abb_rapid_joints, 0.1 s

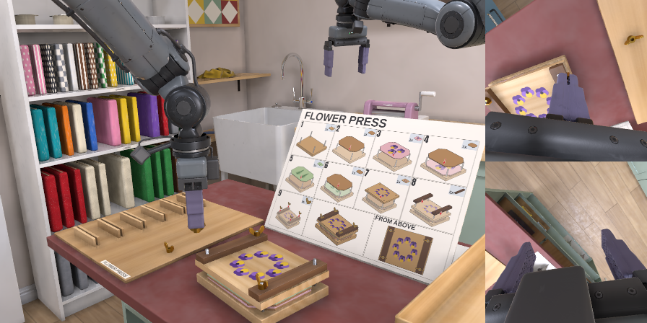R joints 43 -6 -12 68 0 -102 14, 662 -126 1200, 16 -3 -99, -2 -100 3, 94. L joints -5 73 -40 114 -53 -33 10, 233 391 982, 0 0 -100, 99 -16 0, 2. Torso joints 772. Base. Camera -509 491 1286, 94 -24 -26, -26 -96 -4
T_ROB_R: MoveAbsJ [42.6,-6.0,-12.3,67.7,0.3,-101.9,14.1], vmax, fine, tool0;
T_ROB_R: g_MoveTo 94.0;
T_ROB_L: MoveAbsJ [-5.2,73.1,-40.0,114.1,-53.4,-33.1,9.5], vmax, fine, tool0;
T_ROB_L: g_MoveTo 1.8;
Set_torso [772.4];
Set_base [0.0,0.0,0.0];

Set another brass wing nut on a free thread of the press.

T_ROB_L: MoveAbsJ [-6.6,72.8,-39.9,116.2,-53.1,-35.0,16.7], vmax, fine, tool0;
T_ROB_L: g_MoveTo 0.0;
Set_base [-0.1,-0.1,0.0];
